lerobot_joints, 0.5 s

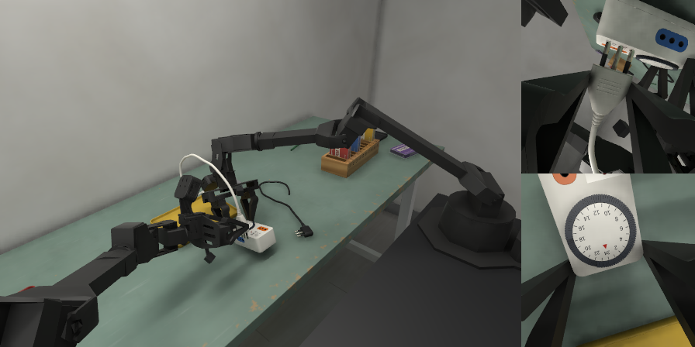R joints 28 59 41 23 98 30, 481 -153 34, -45 19 -87, 7 98 18, 56. L joints 45 53 63 88 49 -89, 422 -105 96, -12 -94 -31, 94 -1 -33, 31. Camera -25 251 532, 63 -61 -48, -71 -70 -5
{"right_j1.pos": 28.4, "right_j2.pos": 58.8, "right_j3.pos": 41.3, "right_j4.pos": 22.8, "right_j5.pos": 98.3, "right_j6.pos": 29.6, "right_grip.pos": 86, "left_j1.pos": 44.7, "left_j2.pos": 53.2, "left_j3.pos": 63.2, "left_j4.pos": 88.3, "left_j5.pos": 48.9, "left_j6.pos": -89.2, "left_grip.pos": 48}

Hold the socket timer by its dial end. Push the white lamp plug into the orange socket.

{"right_j1.pos": 28.4, "right_j2.pos": 58.8, "right_j3.pos": 41.3, "right_j4.pos": 22.8, "right_j5.pos": 98.3, "right_j6.pos": 29.6, "right_grip.pos": 70, "left_j1.pos": 45.6, "left_j2.pos": 56.6, "left_j3.pos": 57.3, "left_j4.pos": 89.6, "left_j5.pos": 48.9, "left_j6.pos": -88.8, "left_grip.pos": 40}
